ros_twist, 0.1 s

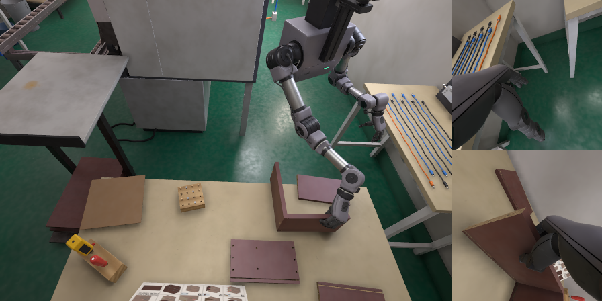R 670 -300 896, -19 -42 -89, 91 -41 0, 11, tips 15 34 124, 22 59 125, 5 59 125, -12 59 121, -31 60 109. L 338 354 827, -21 -3 -98, -97 -13 21, 96, tips 15 12 123, 26 -104 125, 5 -106 125, -16 -106 122, -40 -102 103. Base. Camera 796 -880 1855, -54 29 -79, 43 90 3

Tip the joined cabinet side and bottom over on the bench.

right_twist: {linear: {x: 0.006, y: 0.016, z: -0.022}, angular: {x: -0.16, y: 0.06, z: -0.02}}
right_gripper: {position: 0.000}
right_thumb: {thumb_x: 0.000, thumb_y: 0.000, thumb_z: 0.000}
right_index: {index_x: 0.000, index_y: 0.000, index_z: 0.000}
right_middle: {middle_x: 0.000, middle_y: 0.000, middle_z: 0.000}
right_ring: {ring_x: 0.000, ring_y: 0.000, ring_z: 0.000}
right_little: {little_x: 0.000, little_y: 0.000, little_z: 0.000}
left_twist: {linear: {x: 0.000, y: 0.000, z: 0.000}, angular: {x: 0.00, y: 0.00, z: 0.00}}
left_gripper: {position: 0.096}
left_thumb: {thumb_x: 0.000, thumb_y: 0.000, thumb_z: 0.000}
left_index: {index_x: 0.000, index_y: 0.000, index_z: 0.000}
left_middle: {middle_x: 0.000, middle_y: 0.000, middle_z: 0.000}
left_ring: {ring_x: 0.000, ring_y: 0.000, ring_z: 0.000}
left_little: {little_x: 0.000, little_y: 0.000, little_z: 0.000}
cmd_vel: {linear: {x: 0.000, y: 0.000}, angular: {z: 0.00}}
